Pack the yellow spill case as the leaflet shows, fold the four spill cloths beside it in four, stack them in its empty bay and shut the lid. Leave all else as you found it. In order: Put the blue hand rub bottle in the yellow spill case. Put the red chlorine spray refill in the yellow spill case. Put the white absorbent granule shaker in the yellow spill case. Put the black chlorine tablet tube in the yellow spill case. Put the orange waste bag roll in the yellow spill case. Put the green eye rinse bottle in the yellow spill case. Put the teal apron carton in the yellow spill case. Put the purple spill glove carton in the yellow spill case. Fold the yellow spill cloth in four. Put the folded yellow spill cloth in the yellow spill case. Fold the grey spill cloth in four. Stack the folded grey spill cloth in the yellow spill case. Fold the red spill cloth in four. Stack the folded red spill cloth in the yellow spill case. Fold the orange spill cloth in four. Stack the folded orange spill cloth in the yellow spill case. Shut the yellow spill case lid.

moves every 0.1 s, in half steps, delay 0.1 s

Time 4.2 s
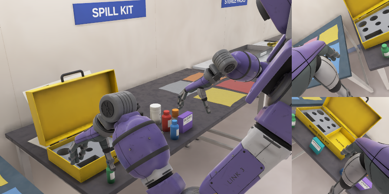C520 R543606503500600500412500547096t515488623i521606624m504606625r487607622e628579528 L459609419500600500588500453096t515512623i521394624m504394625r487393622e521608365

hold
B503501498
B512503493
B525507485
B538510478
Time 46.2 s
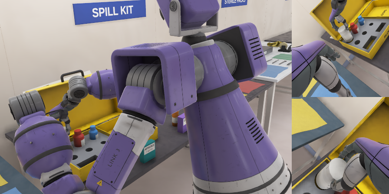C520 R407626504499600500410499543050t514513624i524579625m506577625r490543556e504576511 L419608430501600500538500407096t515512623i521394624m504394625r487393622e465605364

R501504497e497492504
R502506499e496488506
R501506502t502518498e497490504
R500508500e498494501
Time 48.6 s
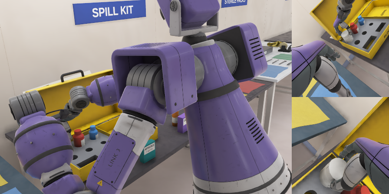C520 R407636504499600500410500543050t515513625i524579625m506577625r490543556e503576510 L420608430501600500538500407096t515512623i521394624m504394625r487393622e465605364

hold
hold
hold
Rt500510499i500495499m500495499
Rt500501500i500499500m500499500
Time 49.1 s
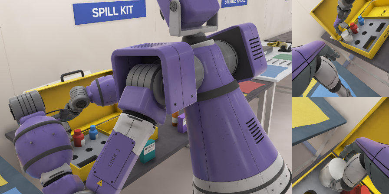C520 R408636504499600500410499543050t516513624i524579625m506577625r490543556e503576510 L419608430501600500538500407096t515512623i521394624m504394625r487393622e465605364

Rt500499500i500501500m500501500
Rt500499500i500502500m500502500
Rt500499500i500502500m500502500
Rt500498500i500502500m500503500
Rt500493500i500507500m500509500r500499503
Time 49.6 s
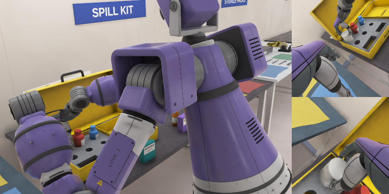C520 R408636504499600500410499543055t516510624i524581625m506579625r490543556e503576510 L419608430500600500538500407096t515512623i521394624m504394625r487393622e465605364

Rt499494500i500507500r500499505
Rm501506500r500499505
Rt499499500r500499505
Rr500499505
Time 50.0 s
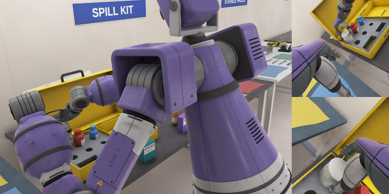C520 R408636504499600500410499543069t515504624i524588625m506588625r490541561e503576510 L419608430500600500538500407096t515512623i521394624m504394625r487393622e465605364

Rr500499504
hold
hold
R502488499
R502472499
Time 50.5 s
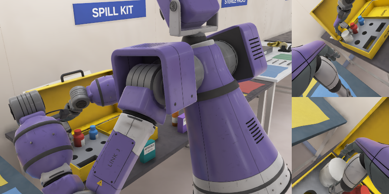C520 R408636504499600500410499543069t515504624i524588625m507589625r490540566e503576510 L419608430500600500538500407096t515512623i521394624m504394625r487393622e465605364

R503452496
R506442499t500503500i500497500m500497500e499458527
R522442509499502498500t500508500i500492500m500492500e512456543
R541452525499504498500t500512500i500488500m500488500
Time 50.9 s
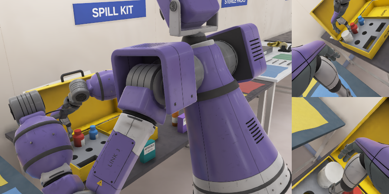C520 R408628503499600500410499543068t515505624i524588625m507588625r490540566e504572514 L419608430500600500538500407096t515512623i521394624m504394625r487393622e465605364

R562474542499506498500t500502500i500499500m500499500
R575488555500508500500t500507500i499497500m500497500r500500499
R581498559499510498500t500502500i500497500m500497500r500500501e571502570
R584498560499510498500t500504500e573498565
